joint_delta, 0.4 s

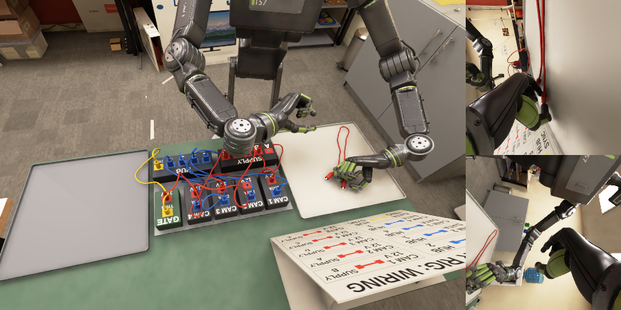R joints 59 8 -56 54 134 -92 -153, 454 97 223, -5 94 -33, -95 6 29, 13, tips 15 27 124, 15 67 125, 6 43 74, -10 41 66, -22 39 59. L joints 28 42 -32 63 114 -68 -158, 525 269 10, 68 -40 -62, 51 86 0, 8, tips 17 -31 106, 18 -64 108, 6 -43 74, -10 -40 66, -22 -39 59. Torso joints 430. Base. Camera 856 -102 625, -57 1 -82, -6 100 5

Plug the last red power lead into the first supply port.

R500500500500500500500499t500500500i500500500m500500500r500500500l500500500 L499498501496499500496500t500500500i500501500m500500500r500500500l500500500 B500500500
